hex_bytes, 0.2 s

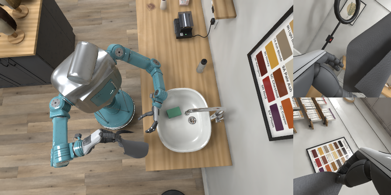R -147 772 67, 88 47 -1, 42 -78 47, 0, tips 13 40 125, 21 47 124, 3 50 126. L -62 1151 179, -83 20 -52, -52 7 85, 77, tips 15 -1 124, 21 -93 125, 4 -93 125. Camera 2260, -4 95 30, 100 4 0

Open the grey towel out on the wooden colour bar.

800800800800800800FFF80080080080080080080080080080880485182685580331E800800800800800800800800800
